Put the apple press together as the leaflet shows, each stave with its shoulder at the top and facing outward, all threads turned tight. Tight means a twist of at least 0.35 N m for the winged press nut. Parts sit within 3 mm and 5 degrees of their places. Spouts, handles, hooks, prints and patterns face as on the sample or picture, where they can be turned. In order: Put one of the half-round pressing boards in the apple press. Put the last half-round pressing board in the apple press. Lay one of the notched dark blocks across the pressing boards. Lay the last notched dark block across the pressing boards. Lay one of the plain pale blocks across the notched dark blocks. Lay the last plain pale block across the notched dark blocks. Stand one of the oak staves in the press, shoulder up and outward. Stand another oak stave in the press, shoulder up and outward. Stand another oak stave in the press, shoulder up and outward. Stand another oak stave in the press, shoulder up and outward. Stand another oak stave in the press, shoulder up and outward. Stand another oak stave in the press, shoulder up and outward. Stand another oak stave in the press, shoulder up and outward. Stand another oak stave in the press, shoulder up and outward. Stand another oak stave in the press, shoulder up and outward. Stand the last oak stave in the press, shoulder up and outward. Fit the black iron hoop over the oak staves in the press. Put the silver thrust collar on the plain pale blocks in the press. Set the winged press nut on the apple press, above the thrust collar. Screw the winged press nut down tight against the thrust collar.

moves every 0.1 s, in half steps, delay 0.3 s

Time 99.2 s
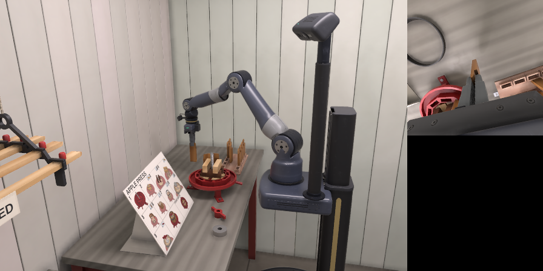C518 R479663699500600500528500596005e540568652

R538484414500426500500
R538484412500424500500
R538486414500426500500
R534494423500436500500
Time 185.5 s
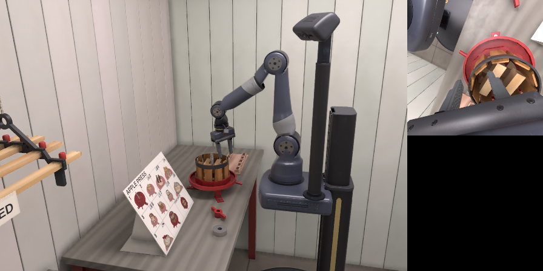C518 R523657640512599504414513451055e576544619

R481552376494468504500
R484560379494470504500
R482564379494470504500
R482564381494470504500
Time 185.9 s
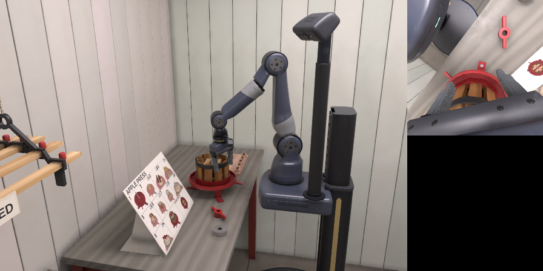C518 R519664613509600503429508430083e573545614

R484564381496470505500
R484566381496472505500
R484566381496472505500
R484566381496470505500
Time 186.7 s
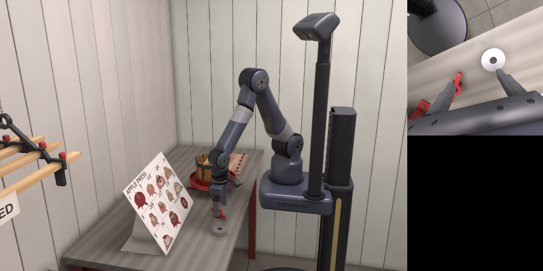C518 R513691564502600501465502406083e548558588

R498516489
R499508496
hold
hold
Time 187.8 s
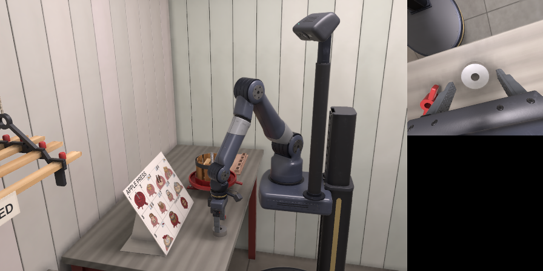C518 R511699554500600499473500404083e542566578

R500508500500498500500
R500516500
R501526498502498501500
R501530498502498501500
R501526498
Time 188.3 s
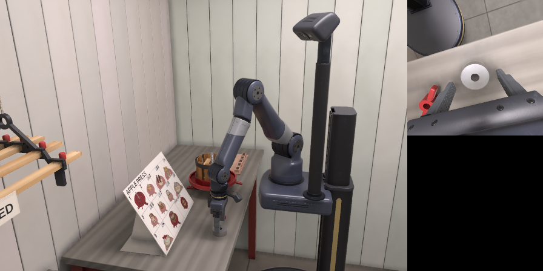C518 R511700554500600499474499403083e542566577

R498518499
R499510497
hold
R501502498
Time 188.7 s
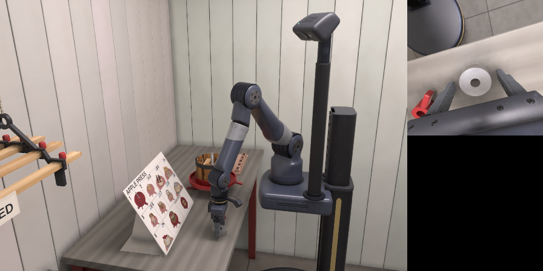C518 R511705554500600500475500403083e539570575

R501502498500500500460
R501502498500500500460
R501502498500500500460
hold
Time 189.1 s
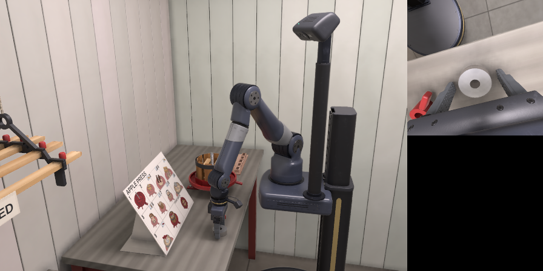C518 R511706554500600500475500403083e538571574

hold
hold
hold
hold
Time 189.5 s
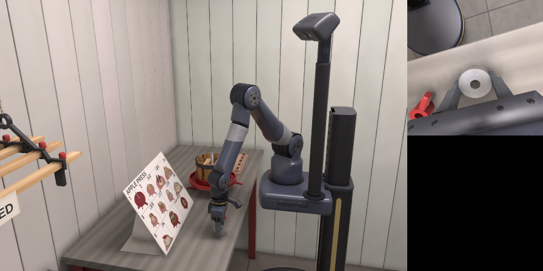C518 R511706554500600500475500403057e538571574

R500490500
R500478500
R497460508500502500500
R499444521500508500500
R498434546500516500500
R497430573500524500500
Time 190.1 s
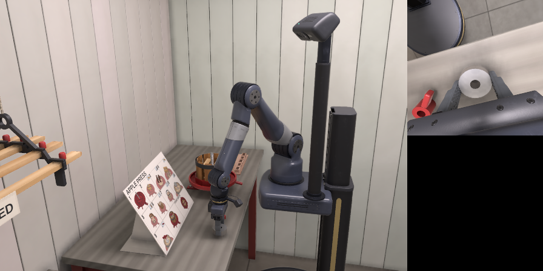C518 R511704554500600500475500403056e539569575

R494430592500530500500
R495430600500534500500
R495428607503536499500
R495428607503534499500
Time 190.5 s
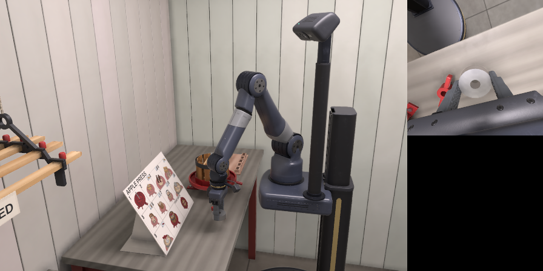C518 R510691565500600499464499407056e546559587

R495428607502534501500
R496428605502536501500
R495428607502536501500
R494432609500536500500
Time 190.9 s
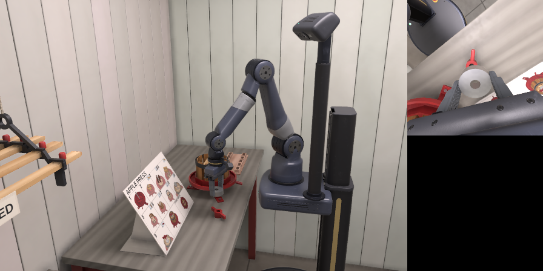C518 R509675587500600499442500419056e558550603

R493440612501536498500
R494452617503536499500
R492462621502538501500
R493470623502538501500
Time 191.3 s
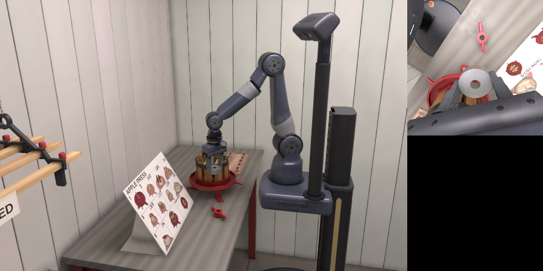C518 R508660610500600499422499437056e571545613

R494482609503532499500
R495492590503528499500
R497500556502518501500
R497506526502508501500
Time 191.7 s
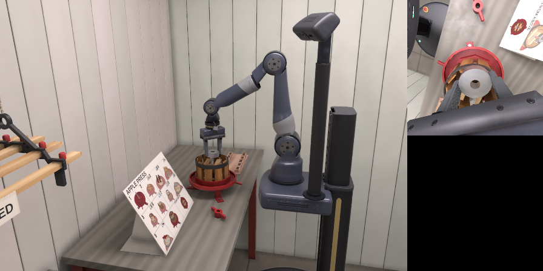C518 R507652636500600499408499461056e574545618

hold
R498502499
R499500497500500500500
hold
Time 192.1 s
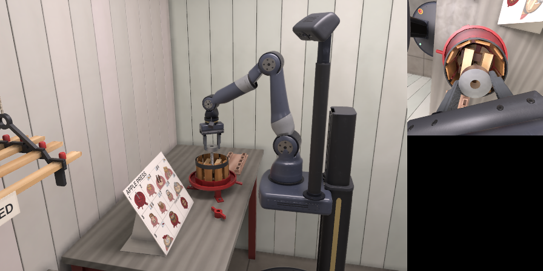C518 R507651650500600500403500474056e571545622

hold
hold
R501500498
R501502498
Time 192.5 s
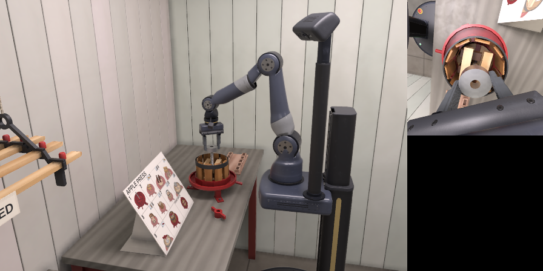C518 R506652650500600500403500475056e571546623

R501506498
R499508497
R499510497
R499510497
R501510498
R501510498
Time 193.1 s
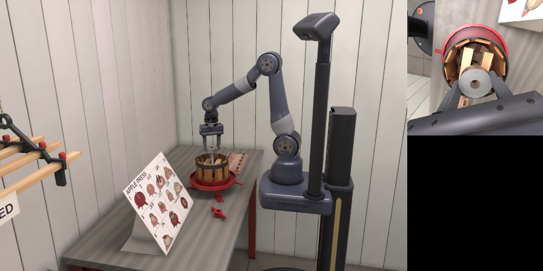C518 R506653650500600500403500475056e570546623

R501510498
R501508498
R501506498
hold
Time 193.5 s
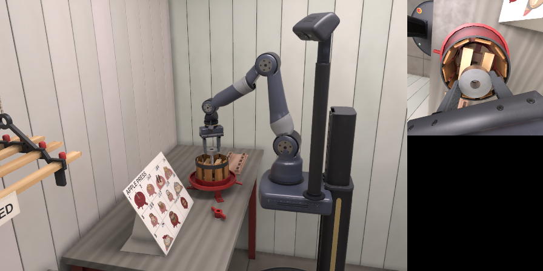C518 R506656650500600500403500475056e568546624

R499500497
hold
hold
hold
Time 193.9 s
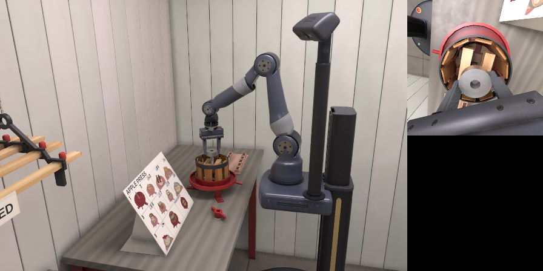C518 R506658650500600500403500475056e567546624

R501504496
R501512496
R501520498
R501526498
R499530497
R499528497
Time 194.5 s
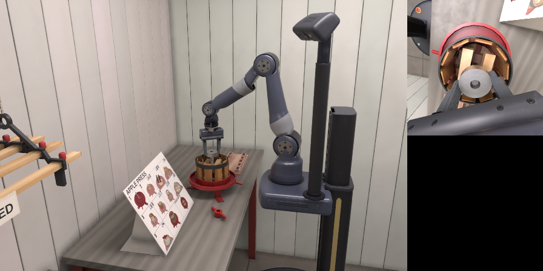C518 R506659650500600500403500475056e566547624

R499524497
R501518498
R501510498
R501504498
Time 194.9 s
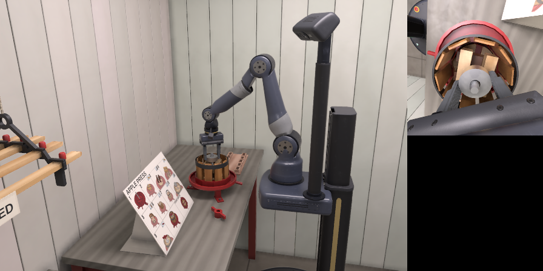C518 R506665650500600500403500475056e562548626

hold
hold
R501498498
hold
hold
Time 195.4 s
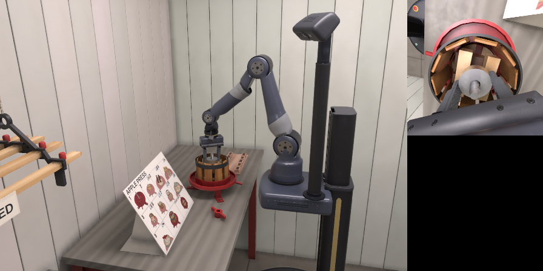C518 R506668650500600500403500475056e560549627

hold
R499502497500500500517
hold
R499504496
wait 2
R501500498
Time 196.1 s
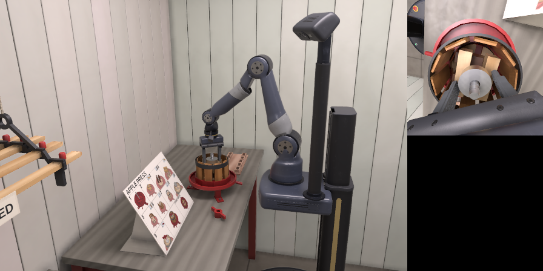C518 R506668650500600500403500475071e560549627

R501498498
R501490498
R500478489
R503464469500496500500
R503454446500492500500
R505450417500488500500
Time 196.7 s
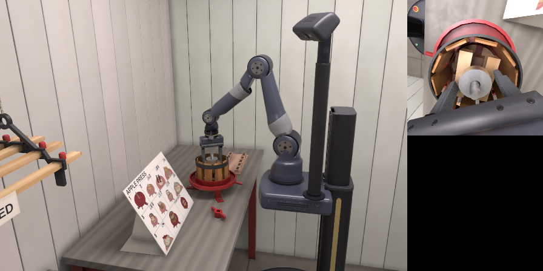C518 R506668650500600500403500475073e561549627

R507460400500486500485
R508490396500486500500
R507526400500486500500
R504560406498488499500
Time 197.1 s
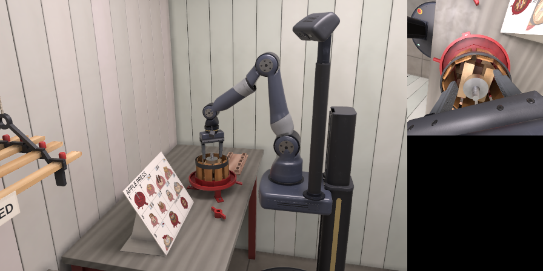C518 R507658639500600500405500469073e569546620

R504582408498488499500
R504592408500486500500
R504594408500486500500
R505594410498488499500
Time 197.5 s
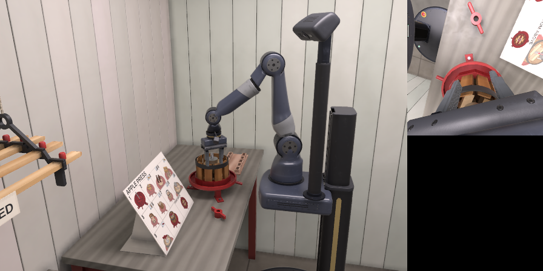C518 R509662618500600500408500460058e570545615

R506590415497488501500
R506584426499488502500
R503572444500492500500
R500550464498496499500
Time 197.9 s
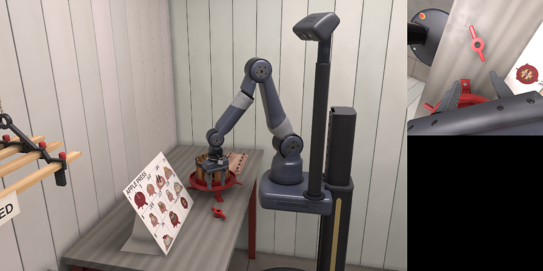C518 R510682599500600500413501451058e553551607

R500526483
R502512494
R501506498
hold
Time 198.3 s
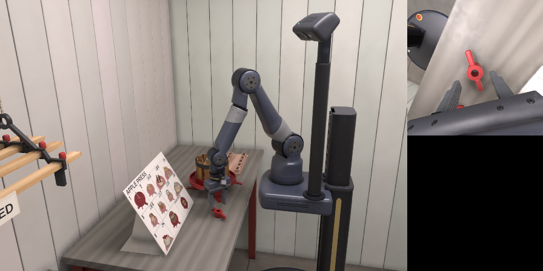C518 R510696587500600500416500446058e541560597

hold
R501510498
R503518497
R503526497
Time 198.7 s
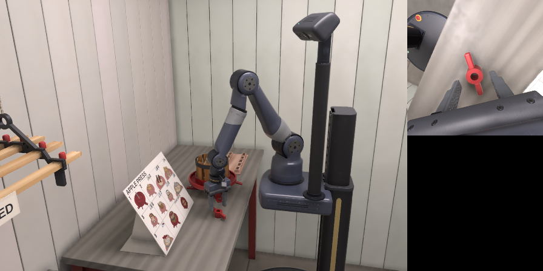C518 R511697587500600499416500446058e540561596

R501532498
R501528498
R501520498
R501510498
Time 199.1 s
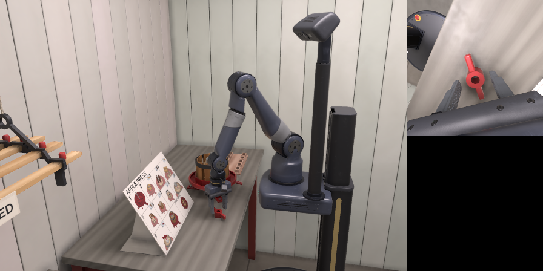C518 R511702587500600500416500446058e537563595

hold
hold
R499502497500500500465
hold
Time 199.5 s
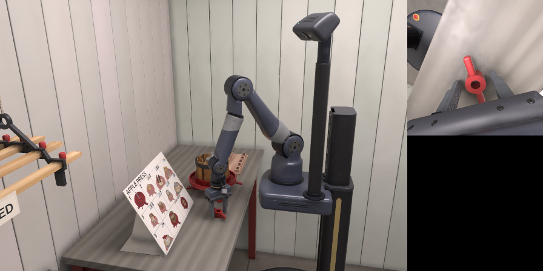C518 R511705587500600499416500446058e533566594

hold
R501500498
hold
hold
hold
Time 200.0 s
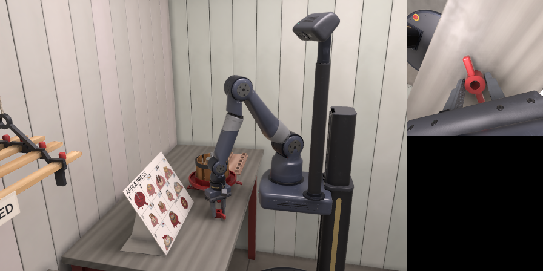C518 R511705586500600499416500446036e533566594

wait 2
R500492500
R501478504502502501500
R499452515502506501500
R499428527500512500500
R497404544500518500500
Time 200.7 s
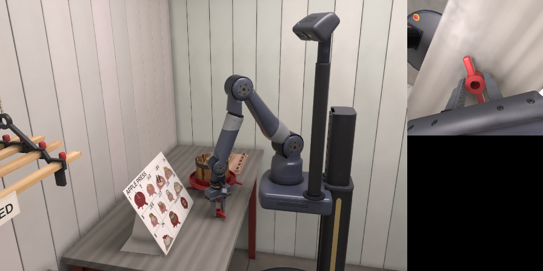C518 R511704587500600500416500446036e534565594

R495390556500522500500
R496386558500524500500
R497388561500526500500
R496396571501528498500
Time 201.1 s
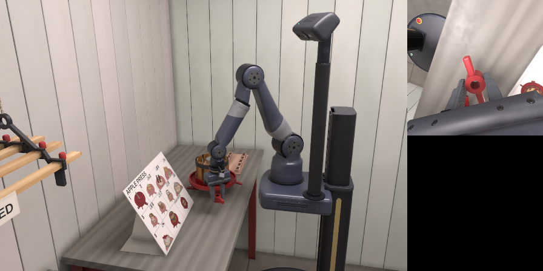C518 R510687594500600500411499455036e546555602

R494410581503528499500
R492432597503530499500
R491448612502534501500
R491460618500536500500
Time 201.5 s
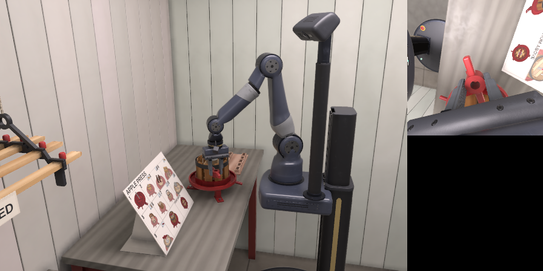C518 R509664609500600499404500473036e567546612

R491464618501534498500
R491474607503530499500
R493486589502524501500
R496496558502516501500
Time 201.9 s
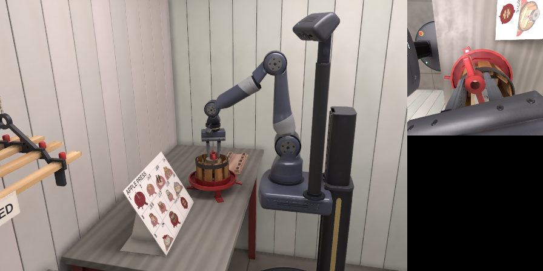C518 R508653633500600499400500498036e574544617

R497504526503508499500
R497506508
hold
hold
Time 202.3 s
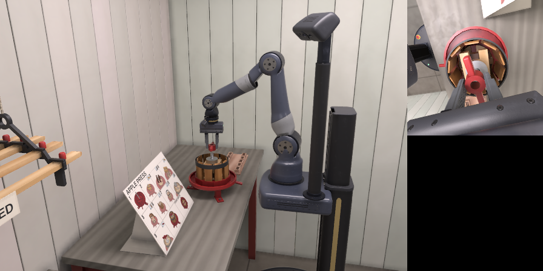C518 R507650650500600499401500514036e572545622

R499500497
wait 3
R499504497
R499508497
R501510498
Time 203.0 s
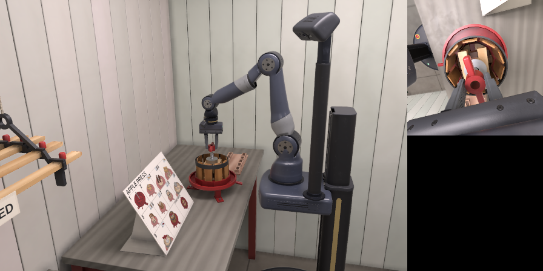C518 R506651650500600500401500514036e571545622

R501512498
R501512498
R501512498
R501510498
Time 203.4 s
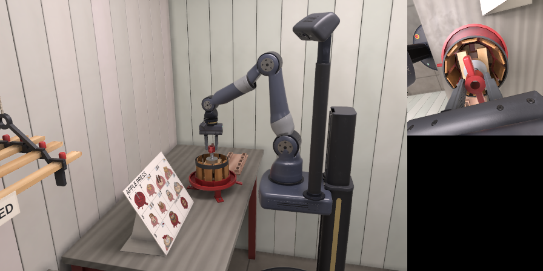C518 R506653650500600500401500514036e570546623

R501510496
R499510496
R499510497
R499508497
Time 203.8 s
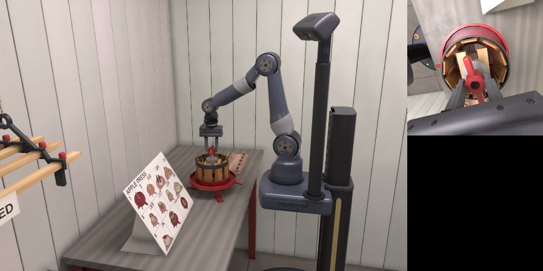C518 R506655650500600500401500514036e569546623

R499500497
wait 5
R499500497500546500500
R499502497499590502500
R499502497499606502500
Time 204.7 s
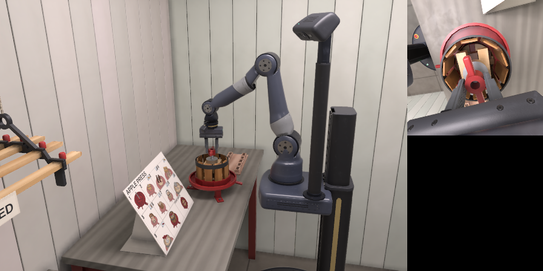C518 R506656650500600500401500514036e568546624

R499502497499608502500
R499502497499608502500
R499502497501608503500
R499502497501608503500
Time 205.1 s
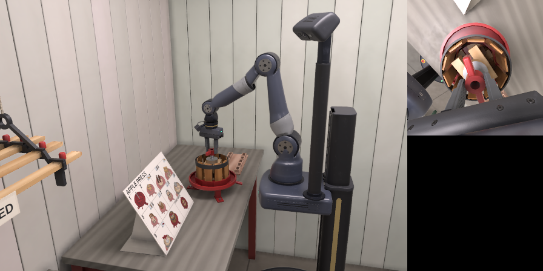C518 R506656650500600500422500563036e568546624

R499502497502608501500
R499502497502608501500
R499502497502608501500
R499502497502608501500
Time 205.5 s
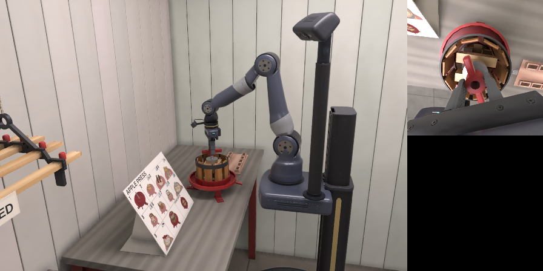C518 R506657650500600500492500600036e568546624

R499502497502608501500
R499502496502608501500
R499502496502602501500
R499500496502562501500
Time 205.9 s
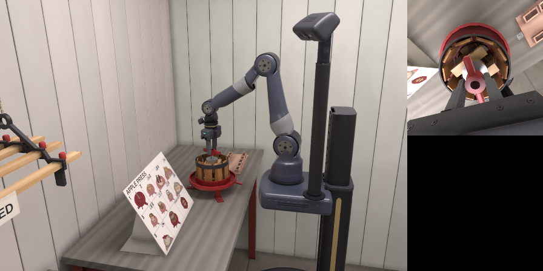C518 R506657650501600500567500574036e567546624

hold
hold
R499500496500500500500
hold
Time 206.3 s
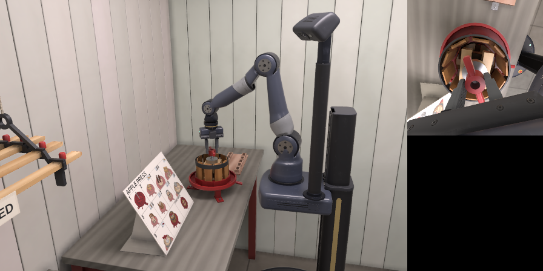C518 R506657650501600500599499516036e567546624

R501500498
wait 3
R499500497500500500540
R499500497500500500540
R501500496500500500540
R501502496500498500540
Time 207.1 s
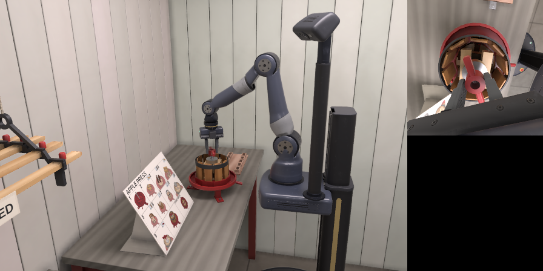C518 R506657650501600500599499514036e567546624

R501502498500498500540
hold
hold
R499500497
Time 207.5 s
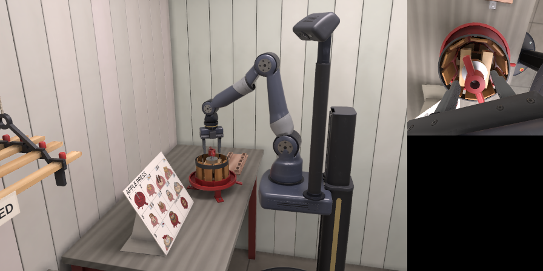C518 R507657650500600500599500515066e568546624

hold
hold
R502500494
R511500470
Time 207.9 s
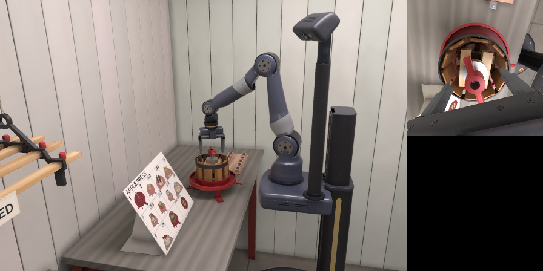C518 R506657650501600500599500515097e567546624

R521500437
R489500407
R438500395500498500500
R390500422500490500500
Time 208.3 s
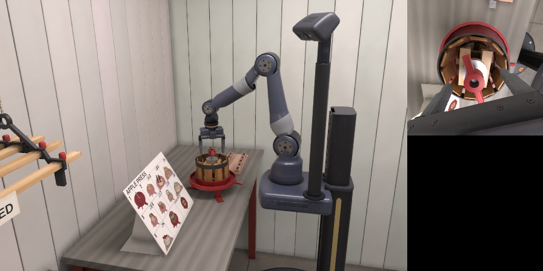C518 R507657648501600500599499515097e568546623

R367500473500484500500
R384502537500482500500
R429502591500480500500
R486500608499480502500
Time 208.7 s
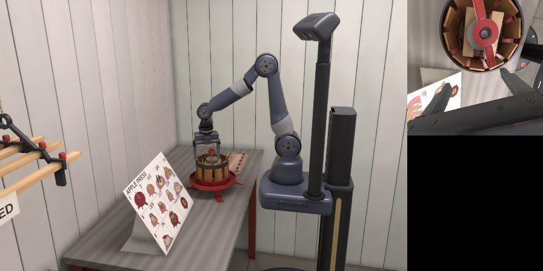C518 R497656630501600501598499518097e563547618

R530502594499480502500
R558500568499480502500
R570500542500482500500
R578500509503482499500
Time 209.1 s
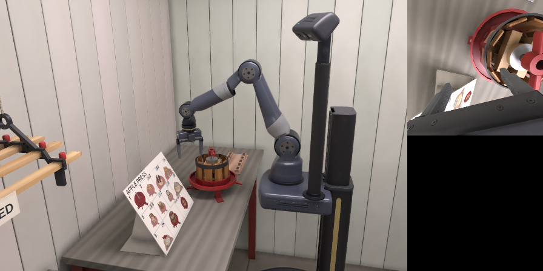C518 R481657644501600500595499532097e549553625

R582502481503480499500
R570502449500480500500
R548502428500480500500
R516502414501480498500
